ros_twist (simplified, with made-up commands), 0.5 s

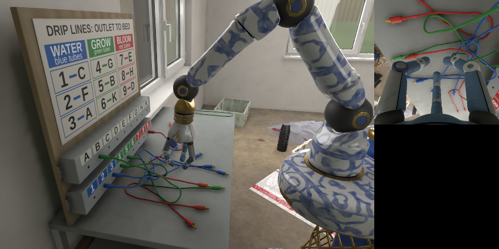R 510 -135 99, 7 -3 -100, 53 -84 6, 33, tips 0 -24 147, 21 12 147, -21 12 146. Base. Camera 608 530 529, -16 -90 -40, -98 18 0

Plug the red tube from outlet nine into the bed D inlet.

twist: {linear: {x: -0.090, y: 0.024, z: -0.034}, angular: {x: 0.08, y: 0.11, z: -0.83}}
gripper: {position: 0.033}
thumb: {thumb_x: 0.000, thumb_y: 0.000, thumb_z: 0.000}
index: {index_x: 0.000, index_y: 0.000, index_z: 0.000}
middle: {middle_x: 0.000, middle_y: 0.000, middle_z: 0.000}
cmd_vel: {linear: {x: 0.000, y: 0.000}, angular: {z: 0.000}}
